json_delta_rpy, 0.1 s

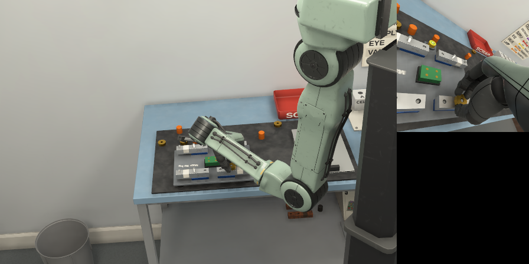R 496 -99 77, -8 -8 -99, 25 -97 6, 17, tips 16 38 148, 32 71 150, 8 77 150, -13 51 68. Base. Camera -502 911 1222, 61 -54 -58, -70 -71 -8

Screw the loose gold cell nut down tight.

{"arm": {"position": {"x": 0.4, "y": -0.2, "z": -0.6}, "grip": 0.02, "thumb": {"thumb_x": -6.8, "thumb_y": -13.9, "thumb_z": 5.0}, "index": {"index_x": 2.1, "index_y": 7.1, "index_z": 2.0}, "middle": {"middle_x": 1.1, "middle_y": 8.1, "middle_z": 3.0}}}
